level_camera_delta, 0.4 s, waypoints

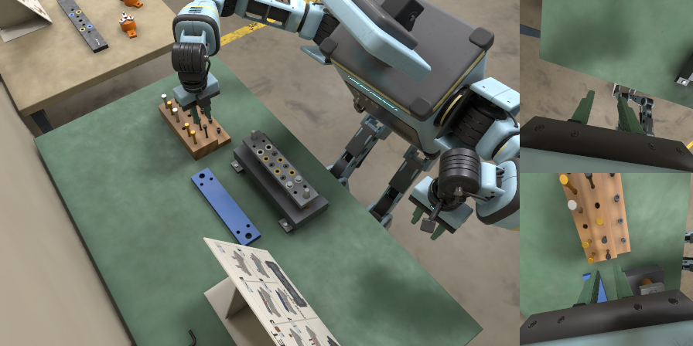R -187 877 795, 0 100 0, 82 0 57, 26. L 346 855 435, 0 100 -1, -65 1 76, 42. Base. Camera 1028, -2 82 57, 100 3 0

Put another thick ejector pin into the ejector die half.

R413512570500500500500 L500500500 B500500500
